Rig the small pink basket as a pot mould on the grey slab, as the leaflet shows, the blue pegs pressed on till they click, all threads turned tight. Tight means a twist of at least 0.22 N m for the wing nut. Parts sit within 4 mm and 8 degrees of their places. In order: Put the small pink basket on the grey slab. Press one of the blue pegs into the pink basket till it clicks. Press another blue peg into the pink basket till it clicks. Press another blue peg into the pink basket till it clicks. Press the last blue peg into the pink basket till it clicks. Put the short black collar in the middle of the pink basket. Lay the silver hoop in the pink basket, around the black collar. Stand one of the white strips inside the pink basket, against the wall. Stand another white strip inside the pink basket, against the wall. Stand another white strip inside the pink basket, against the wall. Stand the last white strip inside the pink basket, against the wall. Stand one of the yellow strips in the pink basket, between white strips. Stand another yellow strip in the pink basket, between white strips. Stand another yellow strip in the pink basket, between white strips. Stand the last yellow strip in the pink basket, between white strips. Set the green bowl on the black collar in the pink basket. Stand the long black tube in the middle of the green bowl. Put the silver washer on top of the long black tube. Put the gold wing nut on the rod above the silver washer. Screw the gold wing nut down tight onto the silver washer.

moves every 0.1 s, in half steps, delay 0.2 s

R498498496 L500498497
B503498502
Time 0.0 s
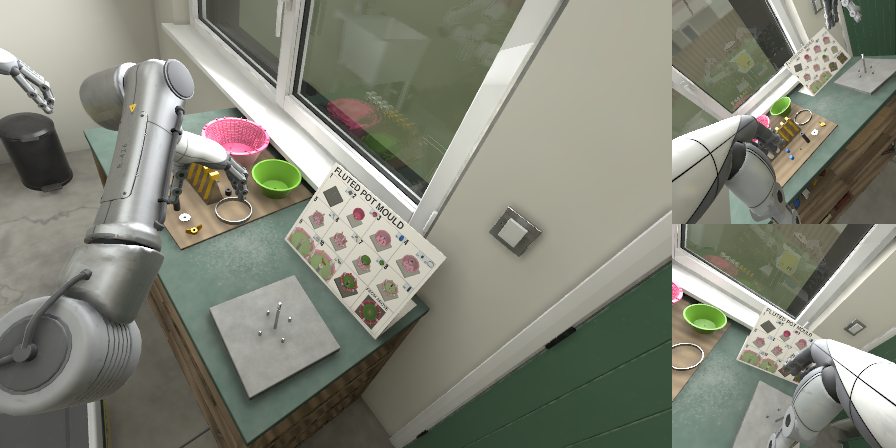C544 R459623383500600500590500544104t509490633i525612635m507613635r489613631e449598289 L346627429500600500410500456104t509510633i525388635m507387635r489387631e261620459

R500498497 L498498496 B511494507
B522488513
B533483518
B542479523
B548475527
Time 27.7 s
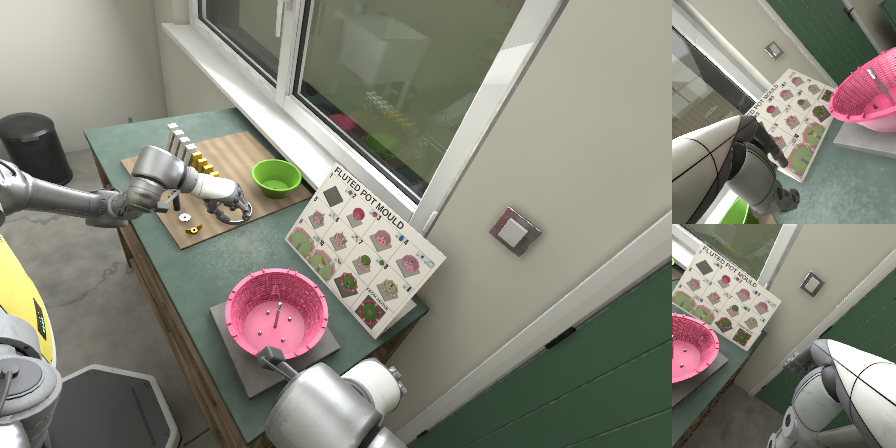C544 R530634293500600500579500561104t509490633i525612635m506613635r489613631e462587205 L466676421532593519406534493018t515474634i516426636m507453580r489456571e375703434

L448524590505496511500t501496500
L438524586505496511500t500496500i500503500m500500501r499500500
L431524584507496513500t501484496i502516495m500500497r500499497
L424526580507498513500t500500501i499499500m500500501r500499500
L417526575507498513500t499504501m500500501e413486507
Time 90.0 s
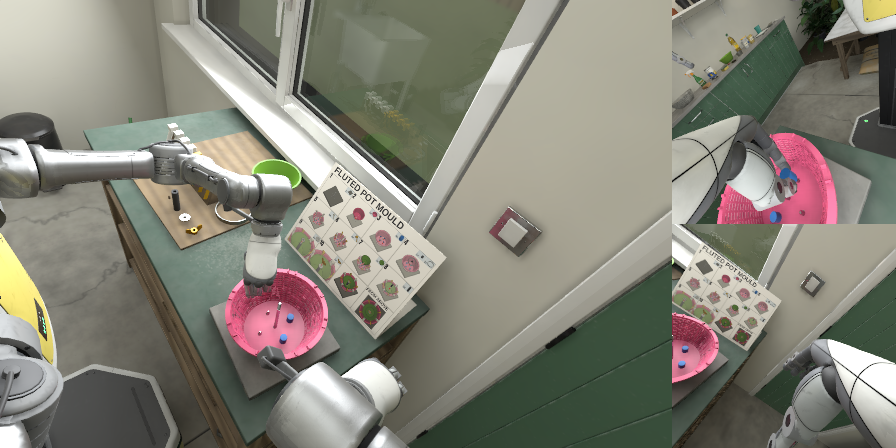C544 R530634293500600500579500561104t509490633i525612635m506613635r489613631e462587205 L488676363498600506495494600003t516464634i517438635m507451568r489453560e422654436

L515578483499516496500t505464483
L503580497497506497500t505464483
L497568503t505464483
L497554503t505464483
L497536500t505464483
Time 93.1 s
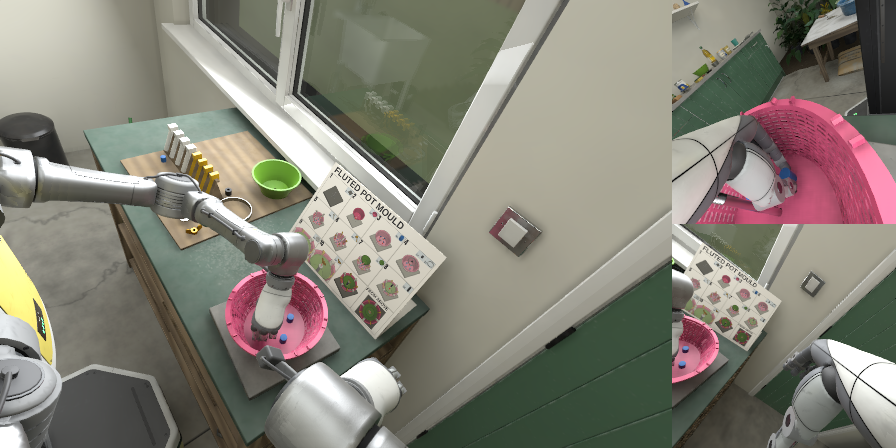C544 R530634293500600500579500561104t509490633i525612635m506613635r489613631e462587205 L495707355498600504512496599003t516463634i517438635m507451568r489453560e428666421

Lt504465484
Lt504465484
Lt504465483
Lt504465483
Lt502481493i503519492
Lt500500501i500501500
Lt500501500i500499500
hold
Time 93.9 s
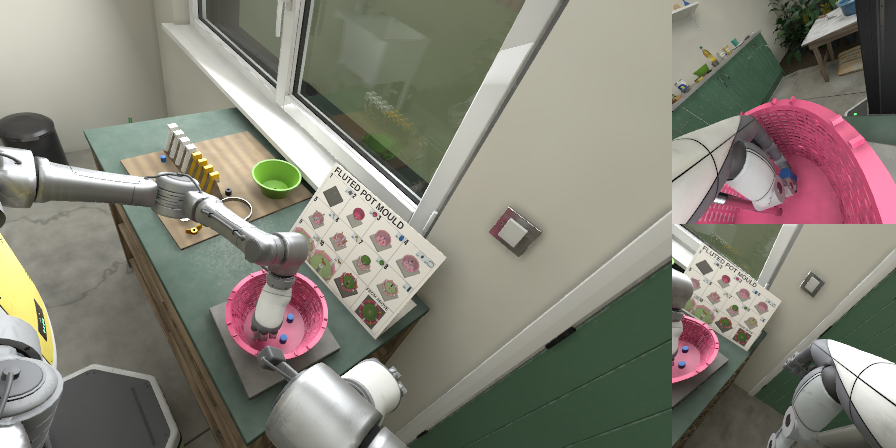C544 R530634293500600500579500561104t509490633i525612635m506613635r489613631e462587205 L495707355498600504512496599003t516464634i517437635m507451568r489453560e428666421

Lt500500499i500500499
Lt500501500
L497498500t499505500i499496500m500500501
Lt499505500i499494500m500500502r500502505
Li499494500m500502508r500503507
Lt500501500m500501505r500503507
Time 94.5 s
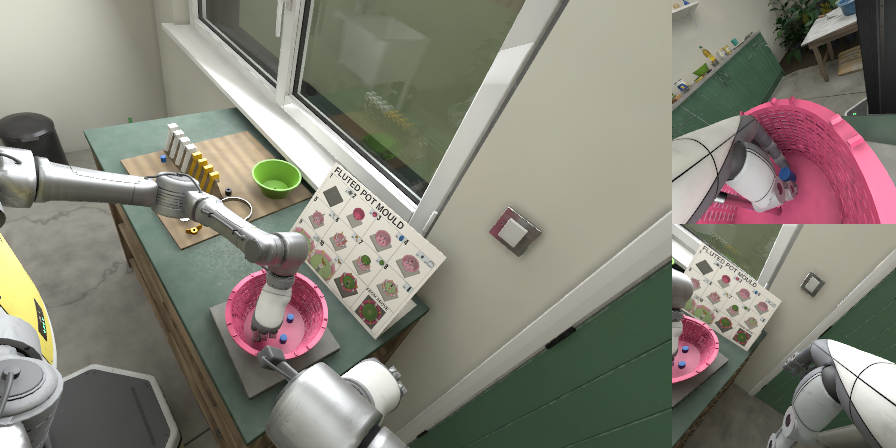C544 R530634293500600500579500561104t509490633i525612635m506613635r489613631e462587205 L495707355498600504512496599008t516467634i517434635m507451568r489453560e428666421

L497488500i500499500m500501507r500501506
L497468500i500501500m500500505
L497438500m500500506
L497404500m500500502r500500501
L496386504499488501500m500500502
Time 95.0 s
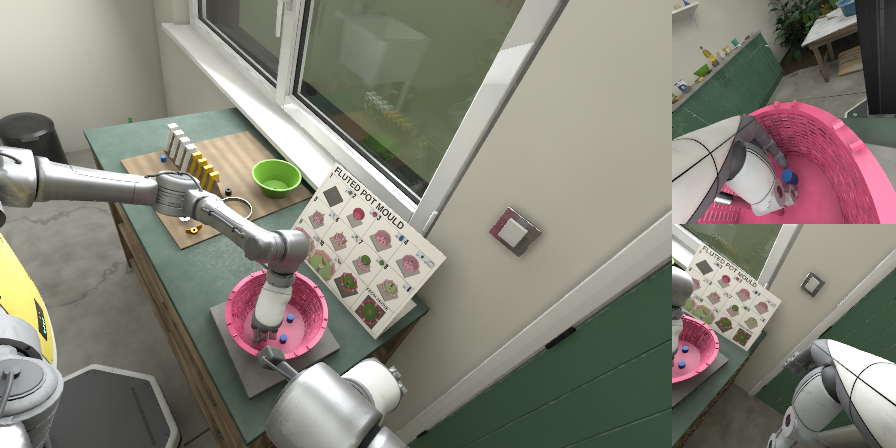C544 R530634293500600500579500561104t509490633i525612635m506613635r489613631e462587205 L495704355498600504512496599014t515470634i516428635m507453577r489456570e428665422

L490386512499466501500
L476412533499450501500
L457456560497444503500
L444490580497442503500
L434508593498442504500
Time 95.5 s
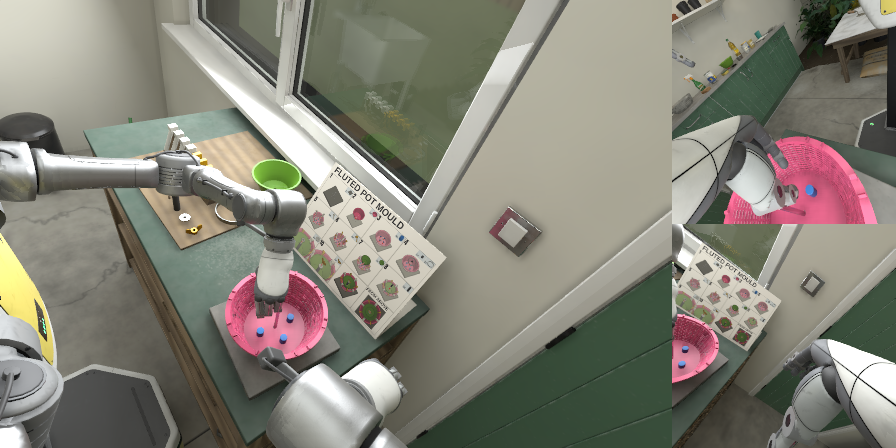C544 R530634293500600500579500561104t509490633i525612635m506613635r489613631e462587205 L492677359497600503490497599013t515470634i516428635m507453580r489456571e427654430

L428514598498444504500
L428514601497444503500
L428514601497444503500
L428516601497444503500
L428516601498442504500
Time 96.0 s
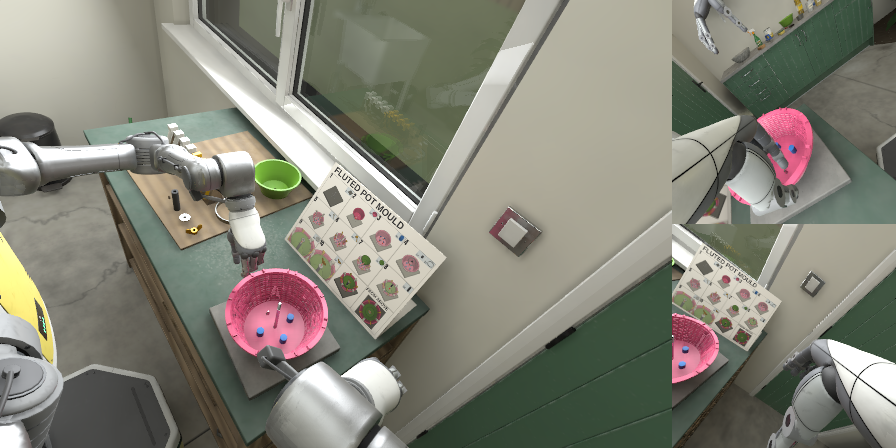C544 R530634293500600500579500561104t509490633i525612635m506613635r489613631e462587205 L475678384495600498439498579013t515470634i516429635m507453580r489456571e399662453

L428514601500442503500
L428514601499444501500e375514522
L428514601499444501500
L426516603499442501500
L428516601499442501500
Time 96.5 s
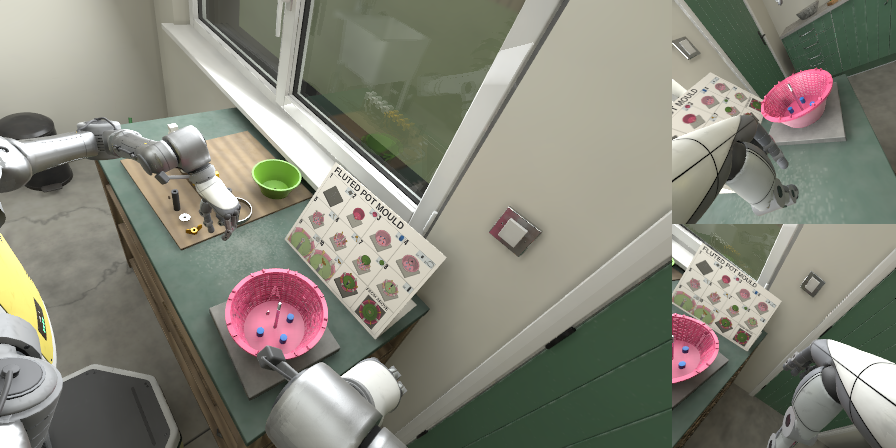C544 R530634293500600500579500561104t509490633i525612635m506613635r489613631e462587205 L456682411496600493407499536013t515470634i516429635m507453580r489456571e364666464

L428516601499444501500t500501500i500499500
L428514601499444501500
L428516601499442501500e400494479
L428516601500442500500e409498473
L426516603500442500500
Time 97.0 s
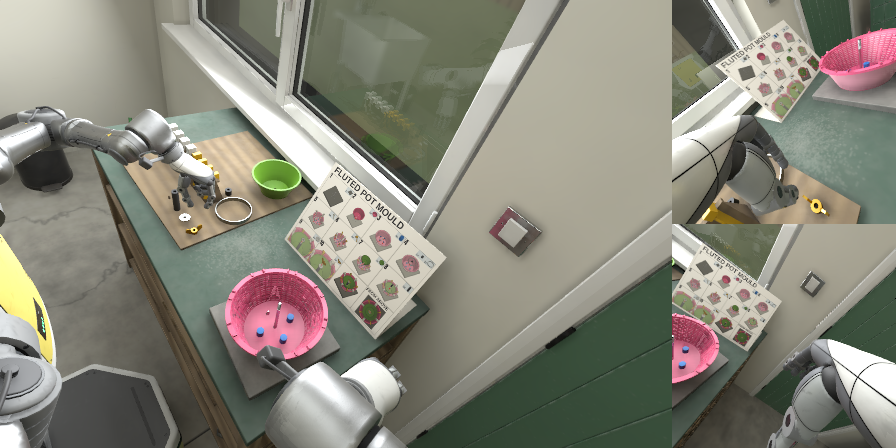C544 R530634293500600500579500561104t509490633i525612635m506613635r489613631e462587205 L436686438501599489402499482014t515471634i516428635m507453580r489456571e330664463

L426516603500442500500
L428516604500442500500
L428516601500442500500
L426516603501442499500
L426516603501442499500
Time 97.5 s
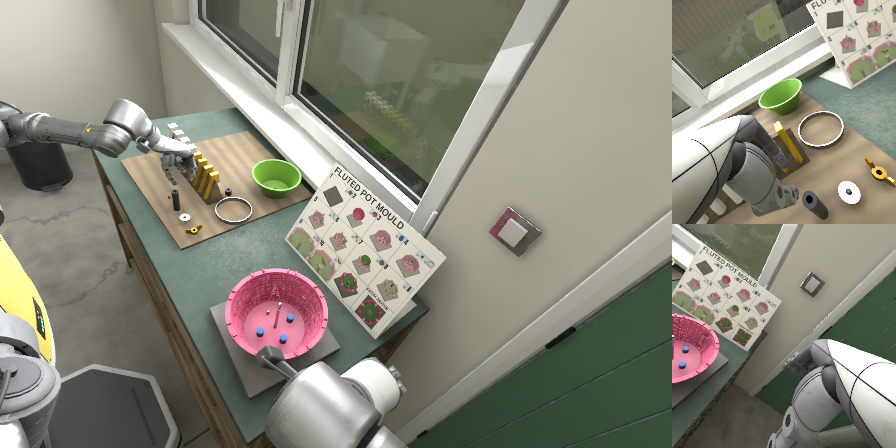C544 R530634293500600500579500561104t509490633i525612635m506613635r489613631e462587205 L417690466509599489425499434015t515471634i516428635m507453580r489456571e307662455

L426518600500440500500
L426518600500440500500
L428516598501442499500
L429516597503444500500
L441520580503450500500
